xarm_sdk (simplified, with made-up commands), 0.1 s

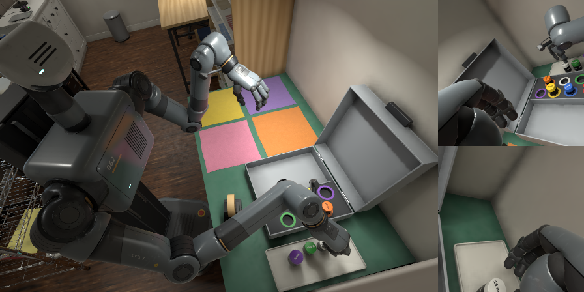R 707 -120 852, 0 -1 -100, 88 -47 0, 40, tips 16 18 123, 26 75 124, 6 75 125, -13 40 67. L 461 257 1059, 16 -7 -98, -89 42 -17, 48, tips 16 -15 123, 26 -79 125, 6 -80 125, -15 -79 121. Base. Camera 495 -309 1599, -18 57 -80, 98 13 -13
right.set_servo_cartesian([707.2, -120.3, 852.2, 179.7, 0.2, 62.0])
right.set_gripper_position(357)
right.move_thumb(16.3, 18.1, 123.2)
right.move_index(26.1, 75.0, 124.5)
right.move_middle(5.6, 74.9, 124.9)
right.move_ring(-13.1, 40.4, 66.8)
left.set_servo_cartesian([461.4, 256.8, 1058.7, -170.0, 0.0, -114.9])
left.set_gripper_position(425)
left.move_thumb(16.3, -14.8, 123.4)
left.move_index(26.5, -79.1, 125.0)
left.move_middle(5.6, -79.5, 124.9)
left.move_ring(-15.5, -79.4, 121.1)
base.move(0.0, 0.0, 0.0)

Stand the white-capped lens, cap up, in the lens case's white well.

right.set_servo_cartesian([708.4, -120.5, 849.0, 179.8, -0.3, 62.0])
right.set_gripper_position(360)
right.move_thumb(16.5, 17.3, 123.2)
right.move_index(26.1, 75.5, 125.2)
right.move_middle(5.6, 74.8, 124.9)
right.move_ring(-13.2, 39.8, 66.2)
left.set_servo_cartesian([461.5, 256.7, 1058.7, -170.0, 0.0, -114.9])
left.set_gripper_position(428)
left.move_thumb(16.3, -14.6, 123.4)
left.move_index(26.2, -78.6, 125.0)
left.move_middle(5.6, -78.9, 124.9)
left.move_ring(-15.3, -78.8, 121.1)
